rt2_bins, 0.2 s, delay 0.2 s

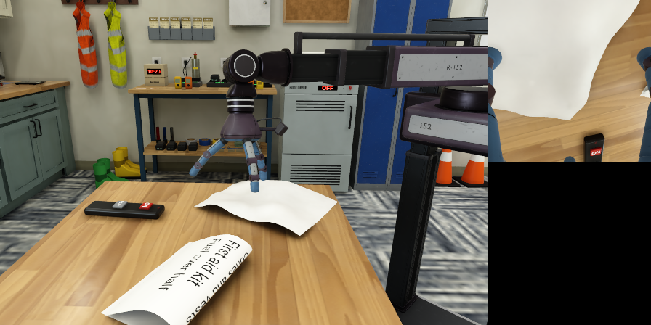R 635 -267 971, 13 15 -98, 98 11 15, 142, tips 0 -83 146, 72 41 146, -96 55 128. Camera 1148 289 1260, -65 -69 -31, -73 68 1

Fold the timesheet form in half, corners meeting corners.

0 132 136 128 116 127 181 0 128 128 128 128 128 128 128 128 128
